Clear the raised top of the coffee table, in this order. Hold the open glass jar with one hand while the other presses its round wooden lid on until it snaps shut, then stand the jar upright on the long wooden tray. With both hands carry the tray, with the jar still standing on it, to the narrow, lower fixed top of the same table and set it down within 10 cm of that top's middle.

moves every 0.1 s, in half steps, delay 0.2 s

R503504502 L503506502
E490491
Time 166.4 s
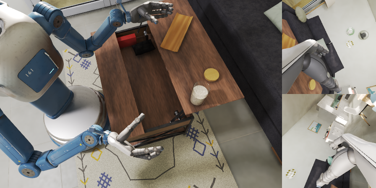C564 R494716305589483543545511411137t521485675i530648677m506649678r482650673l460647646e334776284 L517699471583487446444486418136t521515675i530352677m506351678r482350673l460353646e377789490

E466469
L503504499 E439443
E424429
E431436
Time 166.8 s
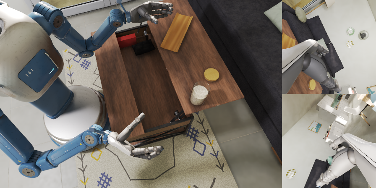C564 R494716305589483543545511411137t521485675i530648677m506649678r482650673l460647646e334776284 L517699471583487446444486418136t521515675i530352677m506351678r482350673l460353646e377789490

L504504501 E455458
hold
hold
hold
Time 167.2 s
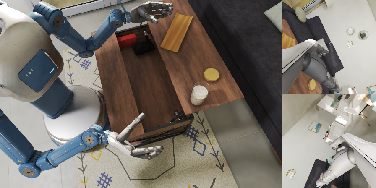C564 R494716305589483543545511411137t521485675i530648677m506649678r482650673l460647646e334776284 L517699471583487446444487418136t521515675i530352677m506351678r482350673l460353646e377789490

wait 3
Lt500501500i500498500
Lt500508497i500490495m500495497r500498499
Lt499520490i500479488m500485491r500491494l499495497
Lt501529482i500469476m500475482r500479486l499488492
Lt503528479i500473475m500470475r500470477l498478482
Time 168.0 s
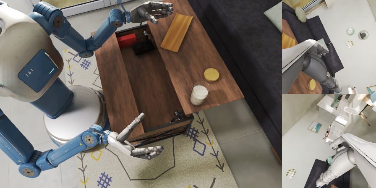C564 R494716305589483543545511411137t521485675i530648677m506649678r482650673l460647646e334776284 L517699471583487446444487418136t521518674i530350676m506350677r482350672l460353646e377789490

Lt499517485r500472477l497477478
Lt499508491i500493492m500489489r500485485l498483483
Lt497502496i500498497m500497496r500495493
Lt500501498l499495494
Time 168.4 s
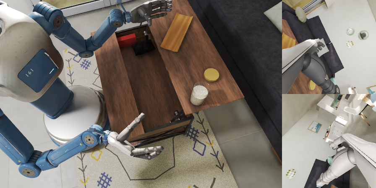C564 R494716305589483543545511411137t521485675i530648677m506649678r482650673l460647646e334776284 L517699471583487446445487418136t523550653i530317650m506318652r482319650l458333630e377789490

R505504503500500502500 L508506500502500502500t500498501i500504504m500504504r500505505l502506506
R512508511497498504500 L518512493507502506500t501493504i500508508m500507508r500508509l503510511
R520512520494496507500 L533520486514506511500t501491508i500511511m500510511r500511511l502512512
R531518529492496509500 L549528479522510515500t500489511i500511511m500511511r500511510l500509508
